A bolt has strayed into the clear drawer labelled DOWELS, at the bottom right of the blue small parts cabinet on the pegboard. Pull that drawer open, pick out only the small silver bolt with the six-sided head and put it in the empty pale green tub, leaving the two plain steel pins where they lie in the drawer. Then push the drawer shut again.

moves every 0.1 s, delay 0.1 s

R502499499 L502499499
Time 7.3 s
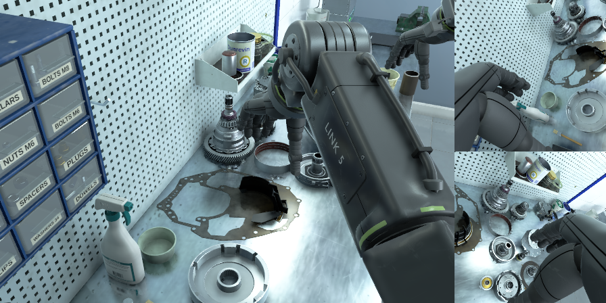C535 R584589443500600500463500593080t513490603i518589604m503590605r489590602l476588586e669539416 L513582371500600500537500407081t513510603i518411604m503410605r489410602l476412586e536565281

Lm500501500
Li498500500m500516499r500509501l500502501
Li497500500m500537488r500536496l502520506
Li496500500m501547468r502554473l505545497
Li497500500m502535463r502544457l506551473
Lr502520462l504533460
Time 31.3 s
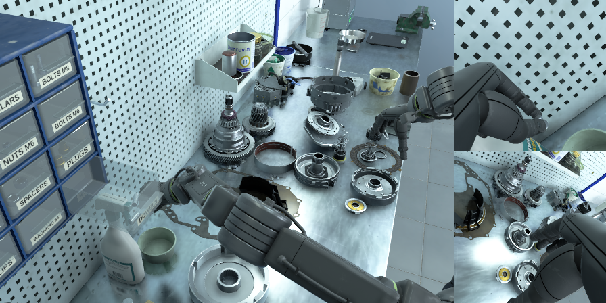C535 R584633443500600500463500593080t513490603i518589604m503590605r489590602l476588586e669582417 L446685448472595512587531462000t513469605i514455606m506463557r492466551l482466547e506623368

R502528499e499529501 L502527499e501530502
R502527499e499529501 L502527499e501530502
R501528499e499529501 L502527499e500530502
R501526499e499529501 L501525499e501529502
R501522499e499529500 L501522499e501528501
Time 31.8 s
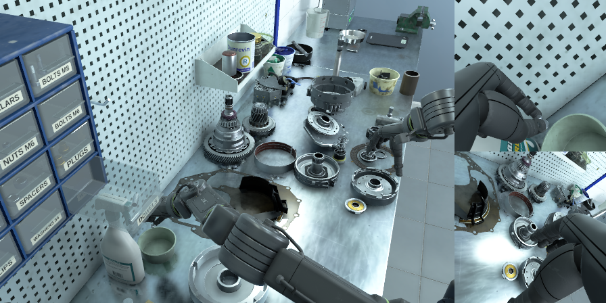C535 R584644443500600500463500593080t513490603i518589604m503590605r489590602l476588586e669593417 L446697448472595512587531462000t513469605i514455606m506463557r492466551l482466547e506634368

R502517499e499523500 L501516499e501523501
R502510499e499515500 L502509499
hold
hold
hold
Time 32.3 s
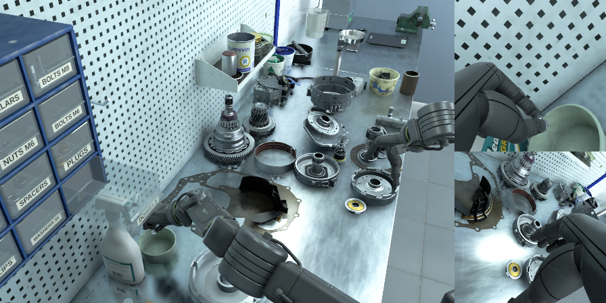C535 R584648443500600500463500593080t513490603i518589604m503590605r489590602l476588586e670599416 L447701448472595512587531462000t513469605i514455606m506463557r492466551l482466547e506639368

L501501500
L502505500
L503511500
L504521499
L504529499
L503532499
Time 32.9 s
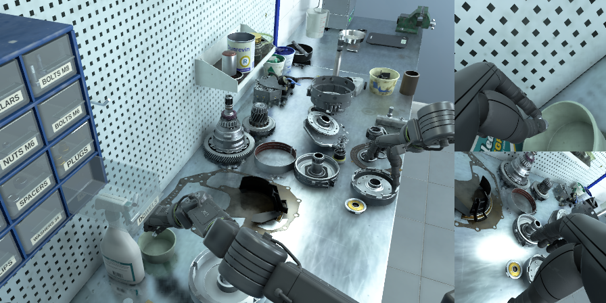C535 R584649443500600500463500593080t513490603i518589604m503590605r489590602l476588586e669599416 L447705448472595512587531463000t513469605i514455606m506463557r492466551l482466547e506641369

L503530500
L502523499
L502516499
hold
hold
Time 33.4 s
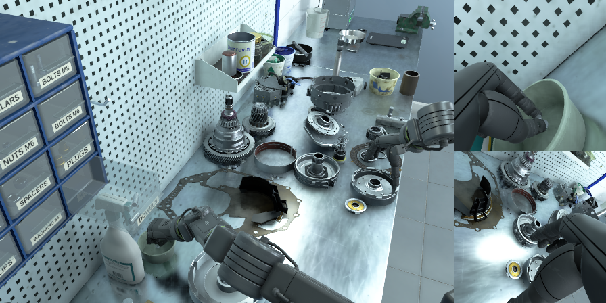C535 R584649443500600500463500593080t513490603i518589604m503590605r489590602l476588586e669599416 L447716448472595512587531462000t513469605i514455606m506463557r492466551l482466547e506646372

hold
hold
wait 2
L501500499
hold
hold
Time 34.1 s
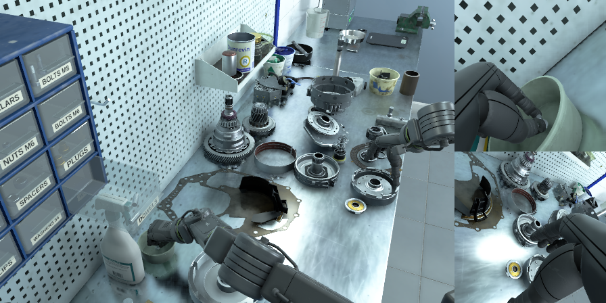C535 R584649443500600500463500593080t513490603i518589604m503590605r489590602l476588586e669599416 L447716448472595512587531462000t513469605i514455606m506463557r492466551l482466547e506646372

Lt501497499i500502499
Lt500501500i500499500
hold
Lt500501500i500497501
Lt500501500
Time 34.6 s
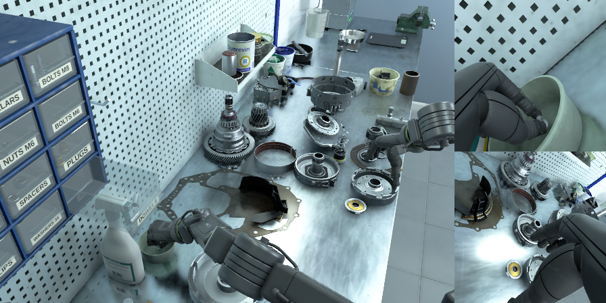C535 R584649443500600500463500593080t513490603i518589604m503590605r489590602l476588586e669599416 L447716448472595512587531462000t513471605i514456606m506463557r492466551l482466547e506646372

Lt500502500i499495501
Lt500505500i499492500m500500502r500500502l500500501
Lt500502500i499494499m500500503r500501502
Lm500500504r500501502
Lr500500502l500500501
